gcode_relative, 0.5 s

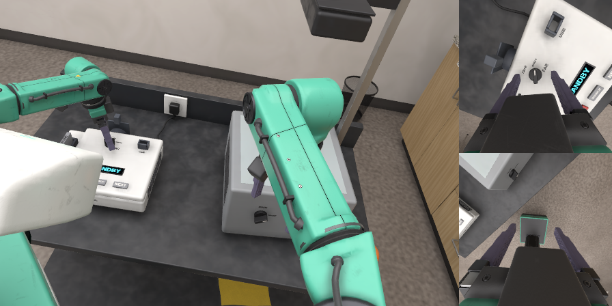R 485 11 1150, 0 0 -100, 0 -100 0, 80. L 408 573 906, 16 -4 -99, -22 -97 0, 64. Camera 135 -199 1642, 52 51 -69, 78 -61 13

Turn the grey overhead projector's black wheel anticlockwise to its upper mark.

T1 G91 G1 X-0.2 Y-0.2 Z0.2
T2 G91 G1 X-15.8 Y3.4 Z93.3 A-0.1 B0.1 C-0.2 S80.0
